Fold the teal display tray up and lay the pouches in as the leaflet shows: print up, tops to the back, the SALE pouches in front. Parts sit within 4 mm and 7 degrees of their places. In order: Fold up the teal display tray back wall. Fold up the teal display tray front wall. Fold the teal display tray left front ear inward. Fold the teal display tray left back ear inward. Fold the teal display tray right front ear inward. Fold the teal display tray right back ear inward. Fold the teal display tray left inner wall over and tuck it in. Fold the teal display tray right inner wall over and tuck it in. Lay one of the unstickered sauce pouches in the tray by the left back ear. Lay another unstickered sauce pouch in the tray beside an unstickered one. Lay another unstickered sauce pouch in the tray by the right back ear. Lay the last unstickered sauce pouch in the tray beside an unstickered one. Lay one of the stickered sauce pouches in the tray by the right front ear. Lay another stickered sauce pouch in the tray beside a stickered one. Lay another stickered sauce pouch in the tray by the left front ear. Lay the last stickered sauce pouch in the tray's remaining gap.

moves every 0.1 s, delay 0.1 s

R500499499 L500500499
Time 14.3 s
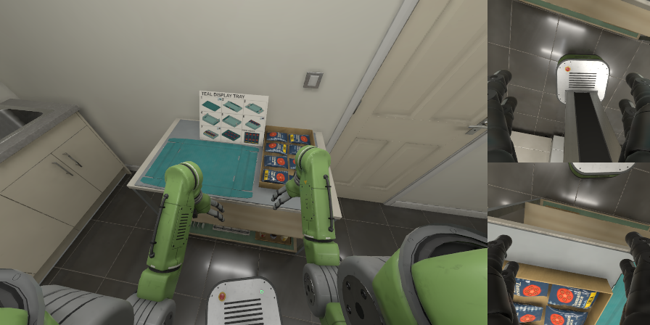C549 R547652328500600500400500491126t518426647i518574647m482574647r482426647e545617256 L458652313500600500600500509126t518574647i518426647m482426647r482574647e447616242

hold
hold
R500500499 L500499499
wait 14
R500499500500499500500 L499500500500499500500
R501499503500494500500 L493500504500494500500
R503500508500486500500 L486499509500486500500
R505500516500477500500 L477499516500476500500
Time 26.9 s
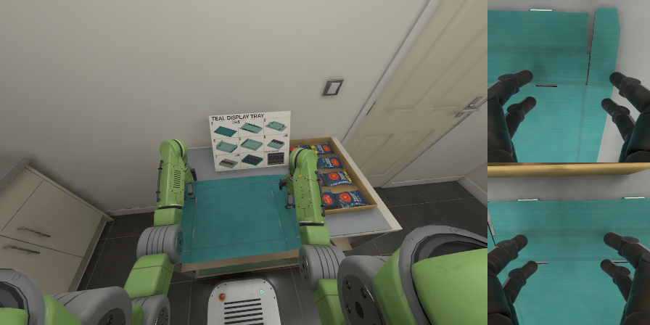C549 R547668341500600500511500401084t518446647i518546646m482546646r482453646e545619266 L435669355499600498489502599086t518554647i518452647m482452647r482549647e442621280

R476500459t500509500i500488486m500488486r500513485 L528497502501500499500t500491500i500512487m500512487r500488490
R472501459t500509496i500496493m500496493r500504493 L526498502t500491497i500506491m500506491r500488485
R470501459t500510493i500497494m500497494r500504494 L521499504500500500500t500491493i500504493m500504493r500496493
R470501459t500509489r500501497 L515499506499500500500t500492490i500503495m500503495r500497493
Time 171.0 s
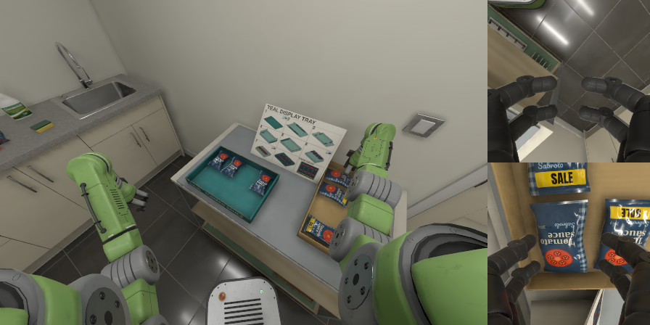C549 R627664372501600500444500417074t518455647i518545647m482545647r482455647e584598307 L390653323500600500400500491024t519520631i518480631m482480631r482519630e430619264

hold
R498499499
hold
hold
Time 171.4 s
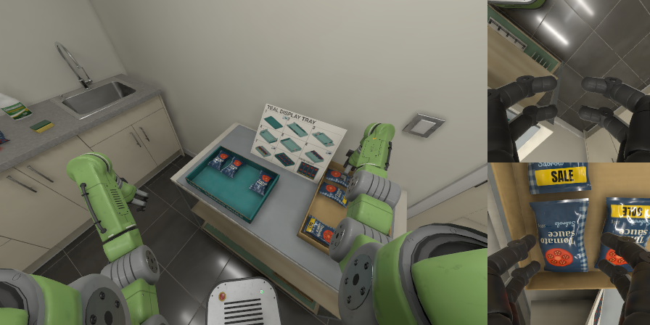C550 R626664372501600500444500417074t518455647i518545647m482545647r482455647e584598307 L390653323500600500400500491024t519520631i518480631m482480631r482519630e430619263

hold
R496503499496498503500e504494509
R493507498493497505500e507489516
R493513499492497505500
R494518499494498504500
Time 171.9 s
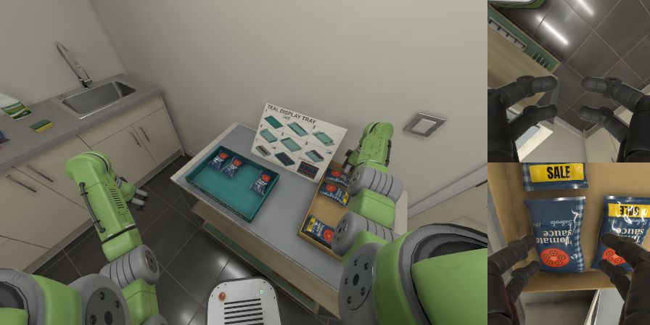C549 R625665372497600495446494416074t518455647i518545647m482545647r482455647e585595310 L390652323500600500400500491024t519520631i518480631m482480631r482519630e430617264

R496518498
R497516497
R497510494e497516495
R494505491500500500500e494520492
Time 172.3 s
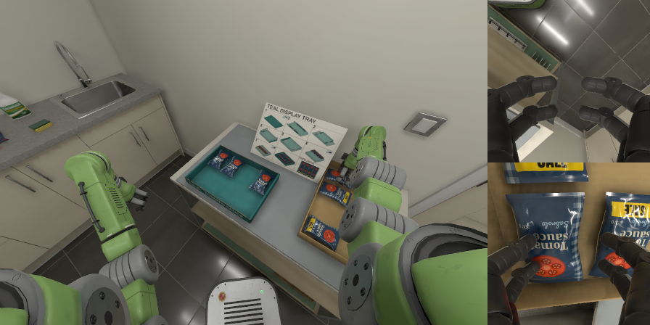C550 R623672371493599489448487416073t518456647i518545647m482545647r482455647e587593314 L390652323500600500400500491024t519520631i518480631m482480631r482519630e430617263

R493504489r500501500
R493503488499500501500r500503500
R494498490i500498500m500499500r500503500
R497490494t500506500i500492500m500492500r500509500
